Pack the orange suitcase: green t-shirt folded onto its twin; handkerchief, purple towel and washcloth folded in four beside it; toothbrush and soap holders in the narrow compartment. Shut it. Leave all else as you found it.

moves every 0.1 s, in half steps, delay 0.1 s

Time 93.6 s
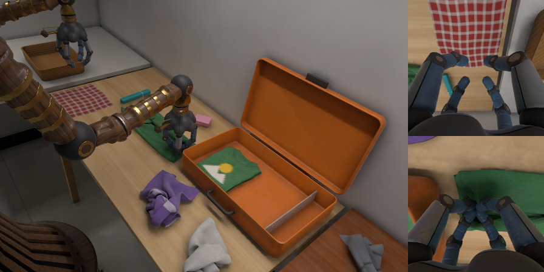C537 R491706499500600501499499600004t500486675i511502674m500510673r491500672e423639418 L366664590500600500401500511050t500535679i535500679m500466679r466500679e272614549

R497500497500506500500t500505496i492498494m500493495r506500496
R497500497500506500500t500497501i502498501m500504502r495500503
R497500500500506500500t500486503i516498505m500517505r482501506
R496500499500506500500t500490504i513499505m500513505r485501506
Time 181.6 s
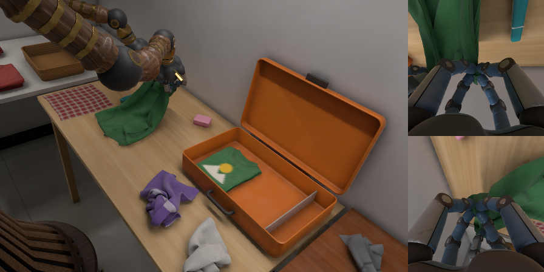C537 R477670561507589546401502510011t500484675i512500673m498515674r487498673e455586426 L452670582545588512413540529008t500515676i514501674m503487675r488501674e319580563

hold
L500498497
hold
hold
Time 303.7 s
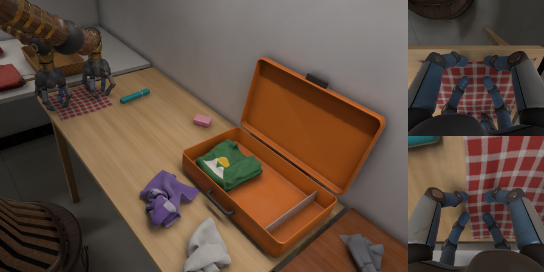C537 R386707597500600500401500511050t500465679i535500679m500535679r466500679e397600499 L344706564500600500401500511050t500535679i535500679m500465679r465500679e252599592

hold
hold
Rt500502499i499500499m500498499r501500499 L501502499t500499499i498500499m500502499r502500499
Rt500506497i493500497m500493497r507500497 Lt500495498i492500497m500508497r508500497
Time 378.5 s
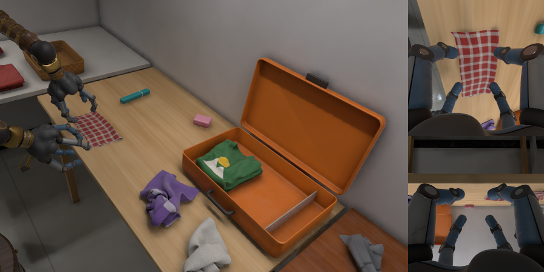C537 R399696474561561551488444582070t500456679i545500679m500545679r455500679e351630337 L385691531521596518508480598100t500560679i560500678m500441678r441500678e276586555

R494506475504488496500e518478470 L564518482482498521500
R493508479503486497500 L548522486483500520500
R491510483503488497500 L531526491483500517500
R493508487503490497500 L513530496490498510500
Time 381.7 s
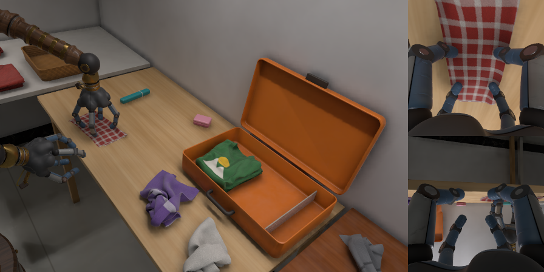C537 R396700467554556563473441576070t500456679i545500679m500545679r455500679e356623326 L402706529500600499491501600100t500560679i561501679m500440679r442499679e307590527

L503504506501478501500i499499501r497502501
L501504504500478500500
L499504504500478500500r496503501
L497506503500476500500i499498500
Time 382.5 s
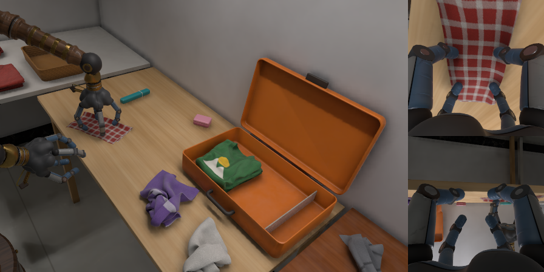C537 R396700467554556563473441576070t500456679i545500679m500545679r455500679e356623326 L403706530500600500456500590100t500560679i559500679m500440679r440499679e309591525

L493504499501466501500
L493504499501464501500i501499500
L493504496500464500500r498503500
L492504494500464500500
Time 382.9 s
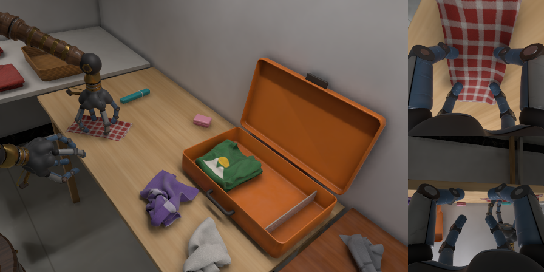C537 R396700467554556563473441576070t500456679i545500679m500545679r455500679e356623326 L403706529500600500435500576100t500560679i559500679m500440679r439500679e308592524

L490504496499462501500m501500500
L493504496499464501500i502499500r499502500
L493504496500468500500m501499500
L492504494500470500500i502499500
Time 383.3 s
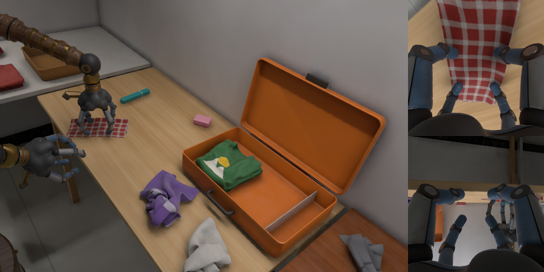C537 R396700467554556563473441576070t500456679i545500679m500545679r455500679e356623326 L403707528500600500417500556099t500560679i559500678m500441679r439501679e307593525

L490504493500470500500i502499501r499502501
L490506493500472500500r500502501
L489504492499474501500i503499501
L484504490499474501500m500498500
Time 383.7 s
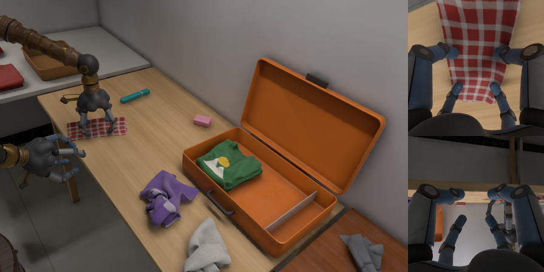C537 R396700467554556563473441576070t500456679i545500679m500545679r455500679e356623326 L402707527501600500407500537099t500560679i559500678m500441679r439501679e305595525

L483506489500474500500m500498501
L483504489500476500500i503500501
L483504486499480501500m501498501r500501500
L483504489499486501500
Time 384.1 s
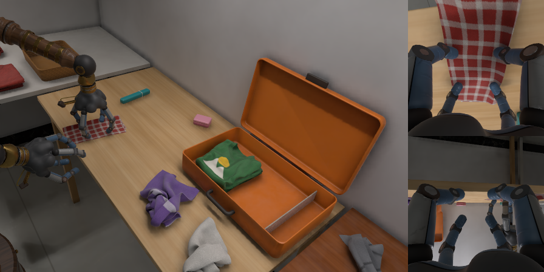C537 R396700467554556563473441576070t500456679i545500679m500545679r455500679e356623326 L399706524501600501402500520100t500560679i559499679m500440679r440501679e302597527

L483506489499490501500m501499500r500501500
L483506489i503501501
L486506489500496500500
L486504492500496500500
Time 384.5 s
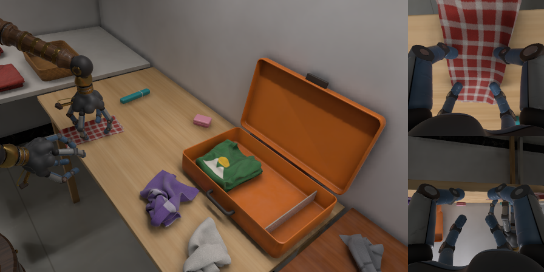C537 R396700467554556563473441576070t500456679i545500679m500545679r455500679e356623326 L397707522501600500401500514100t500560679i559499679m500440679r440500679e299598528

L484506490m501500500
L486506489500498503500i503502501
L486506489
L484506490500498500500i504502501
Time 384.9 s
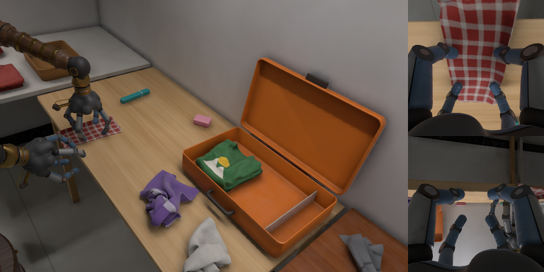C537 R396700467554556563473441576070t500456679i545500679m500545679r455500679e356623326 L395706520500600500401500512100t500560679i559499679m500440679r440500679e297600529

L487506493
Lr500501500
hold
hold
R497502500t500497500i503500500m500502500r498500500 L493488499r500500501
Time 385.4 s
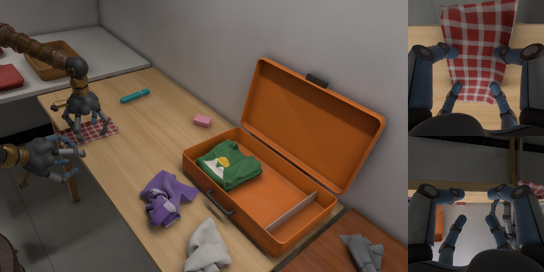C537 R396700467554556563473441576070t500456679i545500679m500545679r455500679e356623326 L394707519501600500401501511100t500560679i559500679m500440679r440500679e296601529

R497504500 L493472499
R494506500501500499500i502500500e500504506 L497464500503506500500i500500499m499500500
R492510500503500497500e506502508 L496468501504512499500i498499499r500499500
R492514500e507502510 L493474501507518496500i497499499
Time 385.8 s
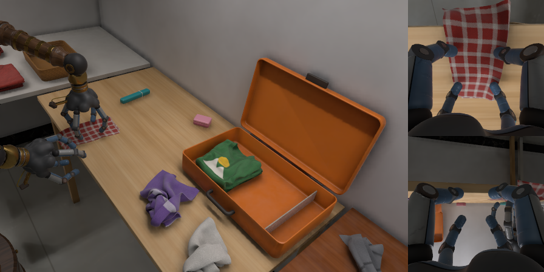C537 R396701467555555563473441576074t500453679i547500679m500547679r453500679e356623326 L393702519500600501401500513100t500560679i563501680m501440679r440501680e294600532

R493516501503500497500e504502513 L490476501510524493500t500498500i497499500m500503500r503500499
R492516503e496506513 L484476504511528492500i497500500m500504500r505500499
R489518503503500497500e487510510 L480478506511530492500t500493499i490500498m500511498r512500498
R489518503e492510511 L476480507513530493500t500497500i496500500m500503500r503500500
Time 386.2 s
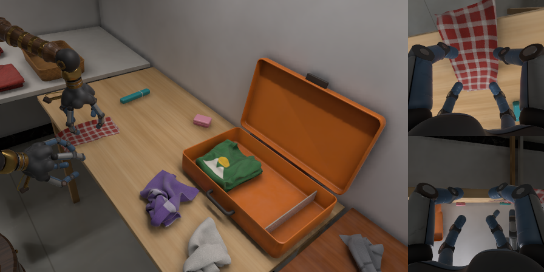C537 R395705467556553564472440575075t500453679i547500679m500547679r453500679e356624328 L392696520506600507405504530097t500558679i559500679m500442679r442500679e289598537

R490516501503500497500e499508513 L473482507513530493500t500494499i491500498m500509498r508500498
R490514501503500497500 L470484507511530494500t500499501i500500501m500500501r499500501
R490514504 L467486507511530494500t500497500i496500500m500505500r505500500
R490512504503500497500e494508514 L466488509511532492500t500491498i487500497m500513497r513500497e459486533
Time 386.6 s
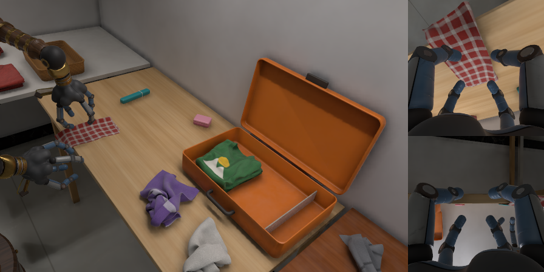C537 R393709468557551565471439573075t500453679i547500679m500547679r453500679e354625329 L387693521515598515415505552083t500552678i551500678m500450678r450500678e281597544

R487512504503500497500e500506514 L465490510511532492500t500496500i497500500m500502500r502500500
R489510506503500497500e499508513 L465492510513530493500t500497500i497500500m500503500r503500500
R489508506503500497500 L465494507513530493500t500495499i494500499m500507499r507500499
R492506503 L466496506511530492500t500501501i502500501m500499501r499500501
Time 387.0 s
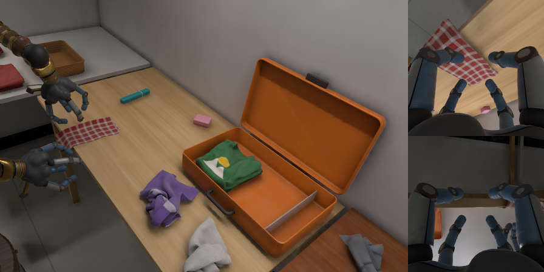C537 R391712469557548566469438572075t500453679i547500679m500547679r453500679e353627332 L380690524525595519431504572073t500547678i546500677m500455678r455500678e271594552

R490504504501500499500e499504510 L469496506511530492500t500496499i494500499m500506499r505500499
R489502506503500497500e506502514 L470498504513530493500t500501502i502500502m500497502r497500502
R490502507e507502516 L470500501516528493500t500499500i498500500m500502500r502500500
R489504508e504504516 L472502500518526490500t500492497i489500496m500512496r512500496
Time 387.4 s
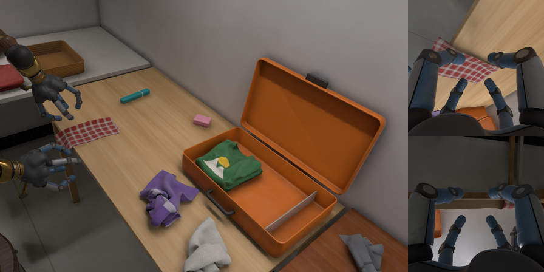C537 R389713470558546567468437571075t500453679i547500679m500547679r453500679e353628333 L373690525536591521450500587065t500544678i542500677m500459678r459500677e261591557

R489504508501500499500e500506514 L470504499520524489500t500496500i497500501m500502501r503500501
R490502510 L466506497520524489500i499500502
R490500510501500499500 L466508497520524489500t500500502i501500503m500497503r498500503
R490500510 L466510497521524487500t500497501r500500501
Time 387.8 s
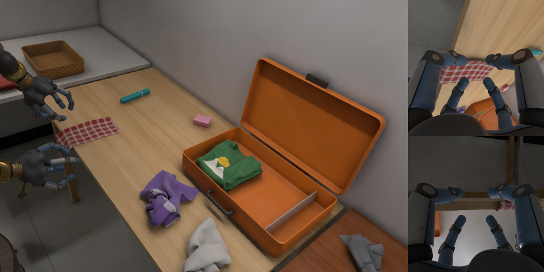C537 R387714473559545567468437571075t500453679i547500679m500547679r453500679e353629336 L367690525548584526468489594058t500540678i539500678m500462678r463500678e254590560

R490502513501500499500 L466512494521526487500t500496499i494500498m500507498r507500498
R489502514 L466514494520526489500t500499500i499500500m500501500r501500500
R489502514501500499500 L466516492520524489500t500499500r499500500
R492500514 L469518489521524487500t500500501
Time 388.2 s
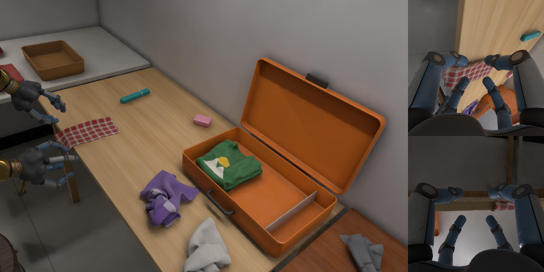C537 R385714476559544568467436570075t500453679i547500679m500547679r453500679e351630338 L360693525560575528485476596053t500537678i535500678m500465678r466500678e245591561

R492500514501500499500 L470518487521524487500
R489502514 L472518486520524489500
R487502516501500499500 L475520483520524489500
R489500517 L479524479521524487500
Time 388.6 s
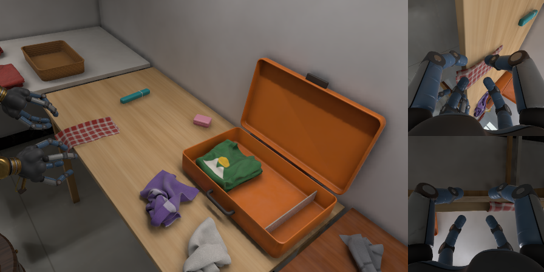C537 R383715479559543568467436569075t500453679i547500679m500547679r453500679e349632342 L354697522572564526500462592055t500537679i537500679m500463679r463500679e238594560

R490500518501500499500 L482526476521524484500
R492500517 L484528470520520486500e450552459
R493500513 L489530469517516486500e414578431
R492498511503500500500 L493528470514514489500e408580419
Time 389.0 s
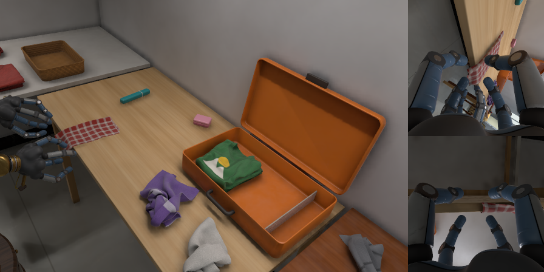C537 R381715484560542568466436569075t500453679i547500679m500547679r453500679e347634345 L351702517582553522511447584055t500537679i537500679m500463679r463500679e230601554

R493498510 L494524477511512492500e415570415
R496498507 L496520482508510492500e419564408
R497500506 L497512486506506494500e429556407
R496500504 L501504493504504496500e446544421
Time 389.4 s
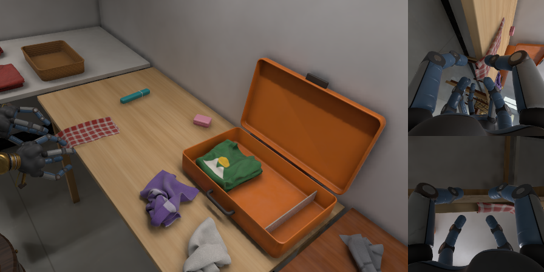C537 R380715486560541569466435568075t500453679i547500679m500547679r453500679e346635347 L350708511588544518515438577055t500537679i537500679m500463679r463500679e211617536

Le473524456
hold
R500498500
L499500499
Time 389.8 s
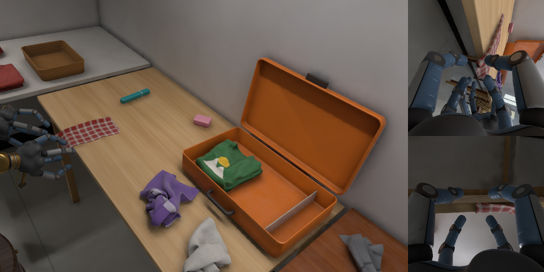C537 R379715487560541569466435568075t500453679i547500679m500547679r453500679e346635348 L350709510589542518515436576055t500537679i537500679m500463679r463500679e204623525

R506498506501502499500t500497500i503500500m500503500r497500500 L504500499
R525496520501506499500 L517506500501500499500
R540494531499506499500t500498500e476514533 L530510501501502496500
R538496530499504499500e480510528 L531506503
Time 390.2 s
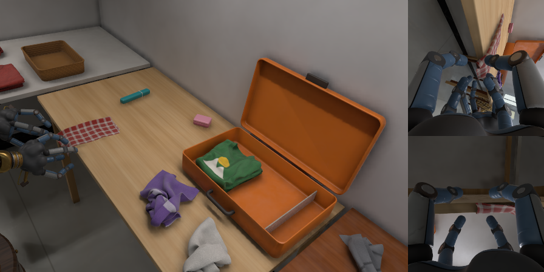C537 R382715489562540568467435569079t500451679i549500679m500549679r451500679e344636350 L352709511589542518515436575055t500537679i537500679m500463679r463500679e205624524

R528498520e490506521 L527502504
R517498514 L523500503
R510498507 L517498503
R504498501
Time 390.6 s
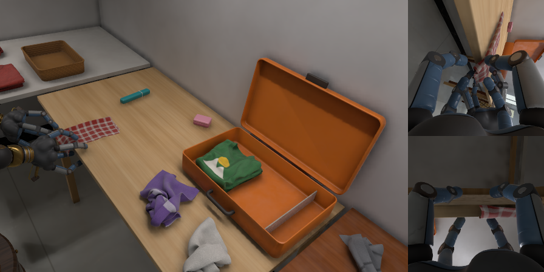C537 R389715495563540566468436570080t500450679i550500679m500550679r450500679e341638355 L358711512590541517515436575055t500537679i537500679m500463679r463500679e210627522

Ri499500500m500498500r502500499 L503500500
R497494497t500504499i494500498m500494498r507500498 L507500501
R494492497t500503500i497500500m500497500r503500500 L513498501
R493492496t500503499i495500499m500495499r505500499 L511498500
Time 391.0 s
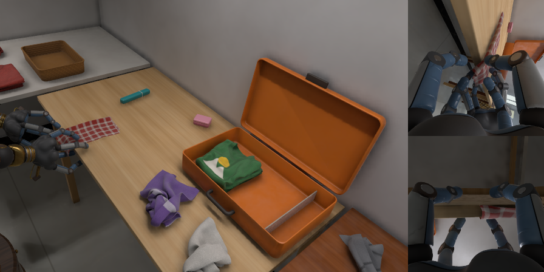C537 R389714495563540566468436570077t500451678i548500678m500548679r452500678e341638355 L360711512590541517515436575055t500537679i537500679m500463679r463500679e211627522

R492492494t500499501i502500501m500502501r499500501 L508500500r501500500
R487492493t500501500i499500500m500499500r502500500 L506500500
R484494493t500506498i491500497m500491497r509500497 L503500500t500498500i499500500m500502500
R486494492t500502500i498500500m500498500r502500500 L501500501t500495498i494500498m500507498r505500498
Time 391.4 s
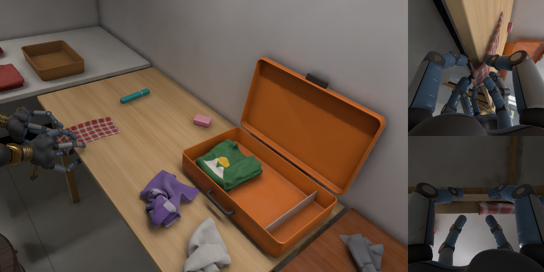C537 R387713494563540566468436570074t500453679i546500678m500546678r455500678e342638354 L363711513590541517515436575055t500537679i537500679m500463679r463500679e213628522

R486496492t500503501i498500501m500497501r502500501 Lt500499500i499500500m500501500r501500500
R489496494i500500502
R493494496t500504501i497500501m500497501r502500501 Lm500499501r498500501
R493494496t500502499i498500499m500497499r503500499 Lt500497499i496500499m500505499r504500499
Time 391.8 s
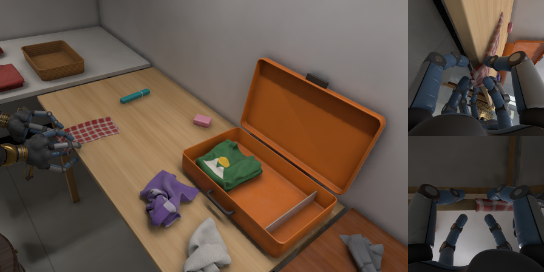C537 R384712493563540566468436570065t500457679i542500679m500542679r459500679e343637353 L363711513590541517515436575050t500535679i535500678m500466679r465500678e214628522

R492494497t500508497i490500496m500489496r511500496 Lt500497500i498500500m500502500r503500500
R492494497t500503500i497500500m500497500r503500500 Lt500496498i495500498m500505498r505500498
R493494496t500502500i497500500m500497500r503500500 Lt500501501i501500501m500500501r499500501
R494494497t500497501i504500502m500504502r496500502 Lt500499500i499500500m500502500r501500500
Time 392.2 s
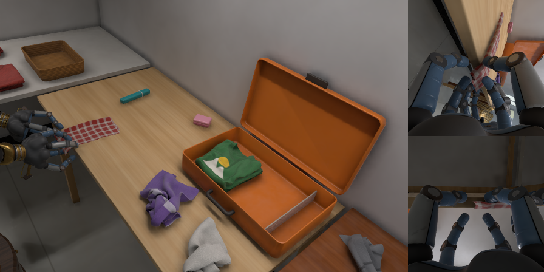C537 R383711492563540566468436570051t500463677i535500677m500534677r466500677e343637352 L363711513590541517515436575045t500532678i532500678m500468678r468500678e214628522

R493494499t500503501i498500501m500498501r503500501 Lt500494498i492500497m500509497r508500497
R493494499t500503501 Lt500498500i498500500m500502500r502500500
R493494499t500504500m500496500 Lt500498499i497500499m500504498r503500499
R493494499t500505500i496500500m500495500r504500500 L500498497t500503502i504500502m500496502r496500502
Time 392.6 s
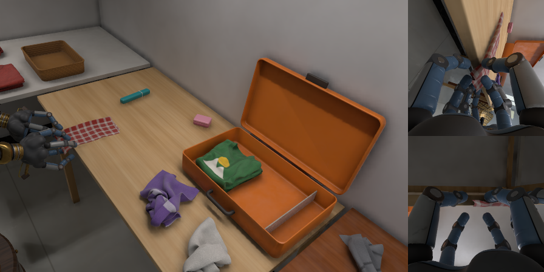C537 R382710492563540566468436570051t500464679i536500679m500535679r466500679e343637351 L363711513590541517515436575035t500529677i528500677m500474677r472500676e214628522

R494496500t500505500i495500500 L500496497t500500501i501500501m500498501r499500501
Lt500493497i490500496m500510496r510500496
Rt500505498i492500497m500492497r509500497 Lt500498500i499500501m500500501r501500501
Rt500501500i499500500m500499500r501500500 Lt500496499i495500498m500505498r505500498
